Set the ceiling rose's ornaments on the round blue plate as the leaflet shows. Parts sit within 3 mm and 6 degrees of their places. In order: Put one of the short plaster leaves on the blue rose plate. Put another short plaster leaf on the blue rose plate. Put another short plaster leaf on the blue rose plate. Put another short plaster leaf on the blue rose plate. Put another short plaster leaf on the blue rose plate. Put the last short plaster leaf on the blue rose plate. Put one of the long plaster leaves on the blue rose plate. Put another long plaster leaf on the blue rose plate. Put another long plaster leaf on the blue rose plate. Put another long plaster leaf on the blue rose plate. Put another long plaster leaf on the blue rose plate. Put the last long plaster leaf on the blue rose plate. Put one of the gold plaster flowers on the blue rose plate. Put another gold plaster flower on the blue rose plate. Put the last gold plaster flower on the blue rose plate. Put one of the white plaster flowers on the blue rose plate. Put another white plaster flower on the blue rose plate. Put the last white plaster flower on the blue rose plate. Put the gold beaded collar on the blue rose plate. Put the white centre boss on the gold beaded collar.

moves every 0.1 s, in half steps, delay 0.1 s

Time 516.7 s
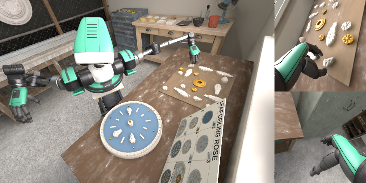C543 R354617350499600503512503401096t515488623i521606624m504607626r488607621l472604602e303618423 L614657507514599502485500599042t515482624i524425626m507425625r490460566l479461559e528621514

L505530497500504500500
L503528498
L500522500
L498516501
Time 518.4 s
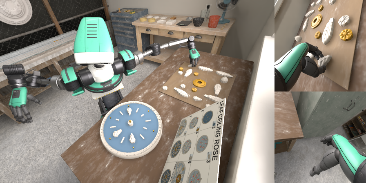C543 R354617350499600503512503401096t515488623i521606624m504607626r488607621l472604602e303618423 L615665506514599502487500599026t515473624i523433625m506432625r490460562l479461556e528623514

Lr500500497l500500498
L500490500t501481495i499510497m500510497l500499498
L500474500t502482495r500499498l500499498
L494454492
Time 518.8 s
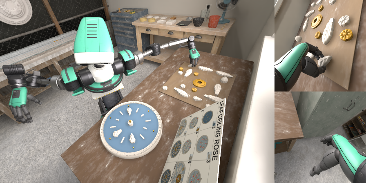C543 R354617350499600503512503401096t515488623i521606624m504607626r488607621l472604602e303618423 L615664506514599502487500599026t515473624i524433625m507432625r491460558l479460553e528623514

L484438480501502502500i498509497l500499499
L470436460500504500500r499499499
L453452438500506500500
L442474421500508500500t502478493i498510497m499511496r499499499l500499499
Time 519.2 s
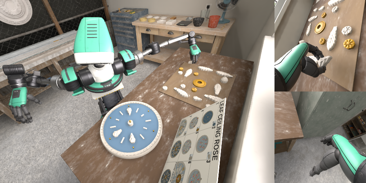C543 R354617350499600503512503401096t515488623i521606624m504607626r488607621l472604602e303618423 L611653501514599502488500599026t515474624i524434625m507432625r490459557l479459552e525621516

L437490414500508500500t503475492i498512497m499512496r500498499
L436498413498508501500t503473490i498513496m499513494
L435502411498508501500m499513495e473516521
L435502411498510501500t503473491
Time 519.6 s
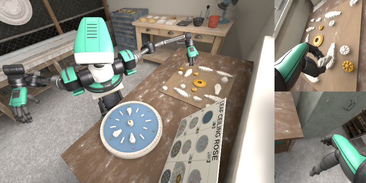C543 R354617350499600503512503401096t515488623i521606624m504607626r488607621l472604602e303618423 L597649481515599502495499600026t515473624i523433625m506432625r490457556l478458551e515624525

L435502411498510501500
L434502412498508501500
L435500411498508501500
L436500413498508501500
